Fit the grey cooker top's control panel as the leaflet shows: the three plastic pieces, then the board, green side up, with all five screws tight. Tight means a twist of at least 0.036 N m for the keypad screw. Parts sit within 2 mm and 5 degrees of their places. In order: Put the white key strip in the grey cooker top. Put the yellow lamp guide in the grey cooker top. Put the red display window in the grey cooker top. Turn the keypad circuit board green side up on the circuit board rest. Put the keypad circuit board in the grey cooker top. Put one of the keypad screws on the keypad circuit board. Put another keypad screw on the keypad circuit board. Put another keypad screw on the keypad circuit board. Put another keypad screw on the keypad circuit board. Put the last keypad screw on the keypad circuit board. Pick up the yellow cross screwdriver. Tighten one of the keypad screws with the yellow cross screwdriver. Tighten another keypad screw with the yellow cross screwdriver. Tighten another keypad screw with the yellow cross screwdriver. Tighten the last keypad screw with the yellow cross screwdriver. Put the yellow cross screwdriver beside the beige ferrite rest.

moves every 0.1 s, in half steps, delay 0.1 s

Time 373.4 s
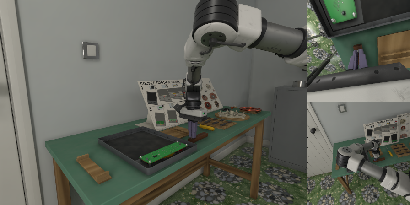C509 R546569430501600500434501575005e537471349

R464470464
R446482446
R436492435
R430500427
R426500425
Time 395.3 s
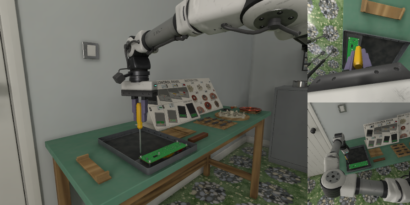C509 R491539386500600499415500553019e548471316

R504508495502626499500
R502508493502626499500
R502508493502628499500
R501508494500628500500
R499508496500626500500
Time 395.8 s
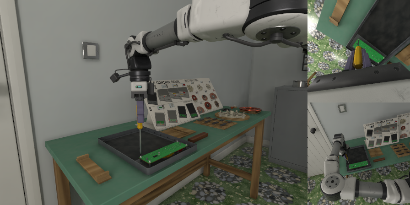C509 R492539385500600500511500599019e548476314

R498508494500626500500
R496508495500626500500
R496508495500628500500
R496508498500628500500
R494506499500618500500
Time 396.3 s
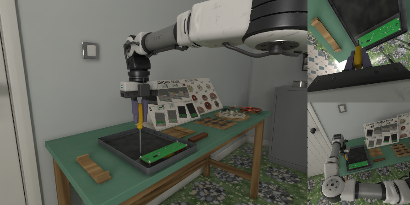C509 R491539384500600500594500534019e548480313

R497500500499576498500
R500494500499532498500
R502484499
R500478500
hold
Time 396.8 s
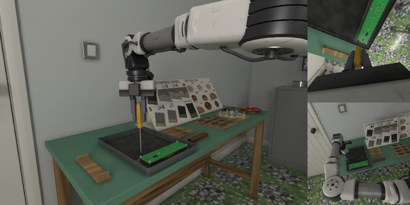C509 R491538384501600500598499478019e547480313

hold
hold
R498508501
R498514501500492500500
R501514502500454500500
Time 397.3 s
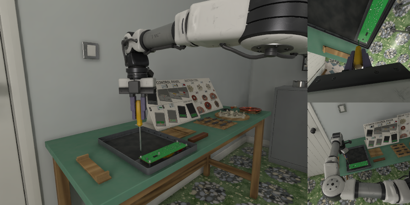C509 R490537384501600500598499478019e547480314

R503506500500414500500
R504500499500392500500
R506498501500388500500
R504500502499386498500
R502500503499386498500e501492502
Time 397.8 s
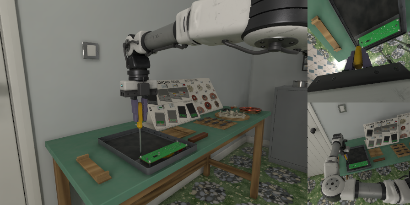C509 R491538385500600500583500555019e548478313

R502500503500388500500
R502500503500388500500
R501500504499386498500
R500500507499386498500
R499500506500386500500
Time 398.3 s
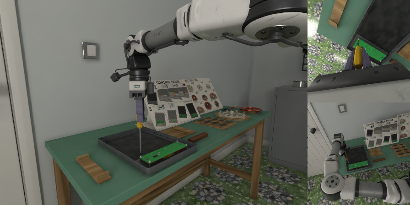C509 R492538386501600500497500600019e548475314

R500498503500386500500
R498498501500386500500e499488506
R498500504499388498500
R495502504499388498500
R495500504500386500500
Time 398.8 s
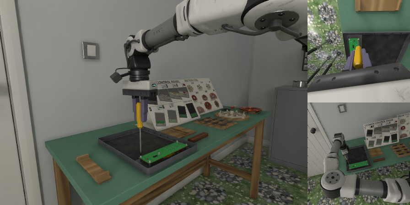C509 R491538387500600500414500551019e548471316

R496498501500386500500
R497500500500394500500
R497506500499432498500
R500510500500480500500
R503508500500542500500
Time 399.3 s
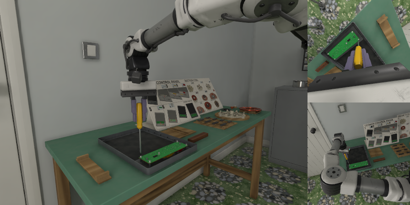C509 R490539387500600499404500473019e548466318

R503508500500590500500
R504508499500614500500
R503508498502620499500
R504508495503620500500
R502508496500620500500
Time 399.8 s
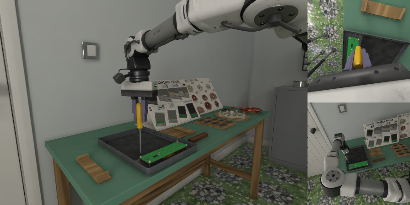C509 R491539386500600499415500552019e548469317

R502508496501620502500
R501508494500620500500
R501508494503620500500
R499508496501620502500
R498508494501622502500
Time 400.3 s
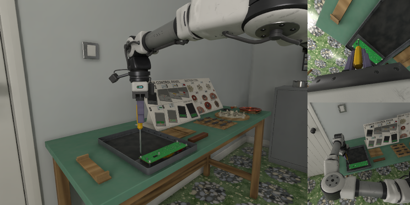C509 R492539385500600500502500600019e548474314

R496508495500622500500
R496508495500620500500
R496508498501620502500
R496508498501620502500
R494508499500620500500
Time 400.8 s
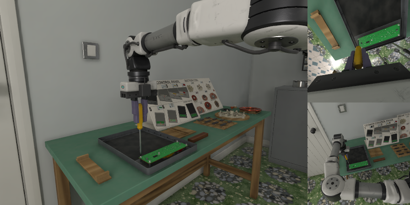C509 R491539384500600500588500547019e548478313

R494508499500620500500
R494508499500620500500
R496508501503620500500
R497508502500620500500
R497508502500622500500
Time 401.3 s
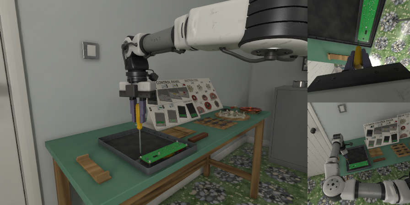C509 R490539384500600500585500447019e547481314

R498508504500622500500
R498508504500620500500
R498508504500620500500
R500508503502620499500
R502508503500612500500
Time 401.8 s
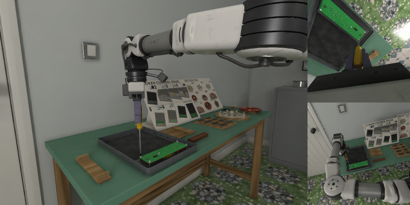C509 R489539386500600499495499400019e546483315

R501508502500574500500
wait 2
R500508500500502500500
R500506500
R500500500
R500494500500492500500
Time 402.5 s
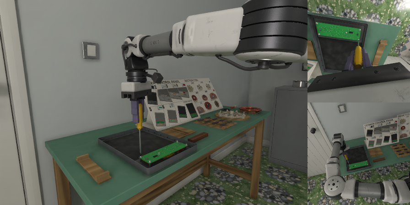C509 R490539386500600499454499411019e546484315

R500492497500452500500
R499492496500406500500
R501498494500380500500
R501502494499374498500
R501500494500374497500
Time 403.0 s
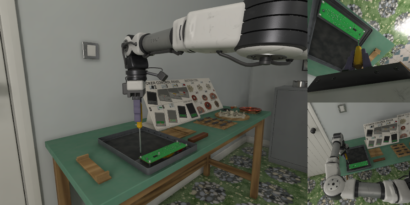C509 R490538386500600499508499400019e546482315

R502500496500374500500e504496495
R502500496500376500500
R503500498500376500500
R504500499500374500500
R506500501499374498500
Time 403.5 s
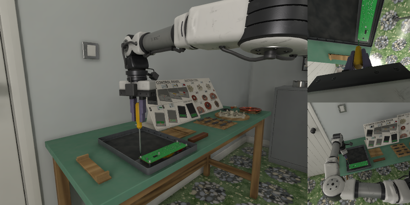C509 R490538384500600500593500463019e547480314

R506500501499374498500
R506500501500374500500
R504500502500374500500e503492498
R502498503500374500500
R504500505500376500500
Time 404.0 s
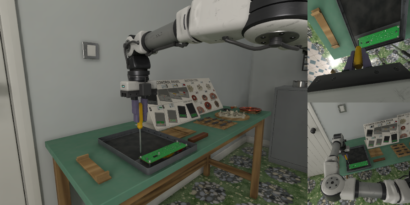C509 R491538385500600500573500568019e548476313

R502500506500376500500
R501500504500374500500
R499500506499374498500
R499500506499374498500
R498500504500374500500e500484507
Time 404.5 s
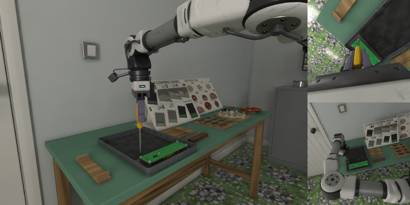C509 R492539386500600500471500596019e548472315

R497500502500374500500
R497500502500382500500
R497504502500424500500
R498510501500478500500
R502510499500544500500
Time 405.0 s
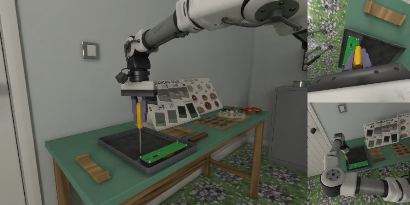C509 R491539387500600500404500528019e548467317

R503508498500596500500
R504508495500622500500
R502508493500628500500
R501508494500628500500
R500508493500628500500
